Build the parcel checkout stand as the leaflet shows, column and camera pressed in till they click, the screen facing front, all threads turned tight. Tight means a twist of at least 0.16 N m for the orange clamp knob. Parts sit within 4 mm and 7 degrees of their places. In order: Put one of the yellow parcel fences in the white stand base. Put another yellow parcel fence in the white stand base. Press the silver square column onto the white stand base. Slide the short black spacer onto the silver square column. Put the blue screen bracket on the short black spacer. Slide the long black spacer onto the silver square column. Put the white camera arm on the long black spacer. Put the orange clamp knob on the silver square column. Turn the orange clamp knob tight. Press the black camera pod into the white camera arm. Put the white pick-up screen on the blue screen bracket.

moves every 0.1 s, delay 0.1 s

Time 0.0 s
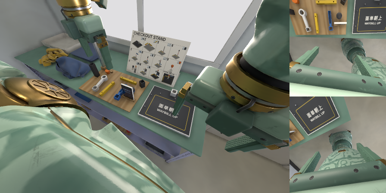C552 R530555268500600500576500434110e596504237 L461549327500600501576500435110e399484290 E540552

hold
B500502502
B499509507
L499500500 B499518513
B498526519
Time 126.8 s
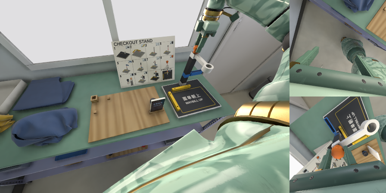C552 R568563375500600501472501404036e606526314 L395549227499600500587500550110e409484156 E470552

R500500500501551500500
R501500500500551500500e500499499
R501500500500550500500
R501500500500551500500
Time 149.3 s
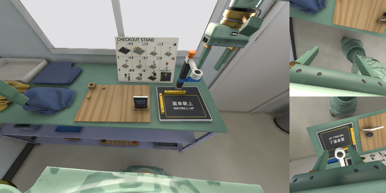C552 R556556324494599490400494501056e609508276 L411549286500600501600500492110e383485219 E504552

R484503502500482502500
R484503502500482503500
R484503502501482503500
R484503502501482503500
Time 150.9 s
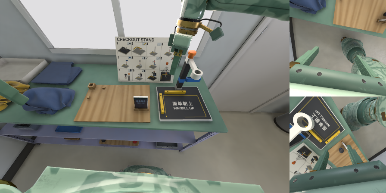C552 R528562329492599486459484410056e589510290 L411549286500600501600500492110e383485219 E504552

R485503502501482503500
R484503503502482504500
R484503503502482504500
R484503502501482503500
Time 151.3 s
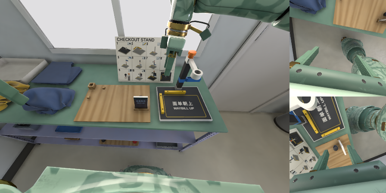C552 R521564331491599486487485402056e584511293 L411549286500600501600500492110e383485219 E504552

R484504502501482503500
R484505502501482503500
R484506502501482503500
R484506502501482503500
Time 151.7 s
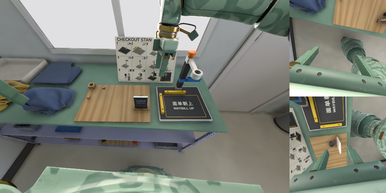C552 R513566332491598484516486402056e577512295 L411549286500600501600500492110e383485219 E504552

R485507503502482504500
R485509503502483504500
R484510502501483504500
R484511502501482503497
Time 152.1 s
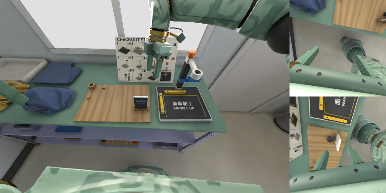C552 R506570333490598484543489410056e571515298 L411549286500600501600500492110e383485219 E504552

R485513502502482503500
R485515502502483504500
R485519503502483504500
R485523503502483503500
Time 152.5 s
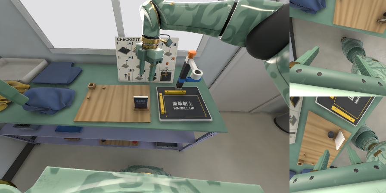C552 R499576334489598483566494425053e564519299 L411549286500600501600500492110e383485219 E504552

R485529502501484503500
R487534502501486503500
R491537502501489503500
R495538500501493502500
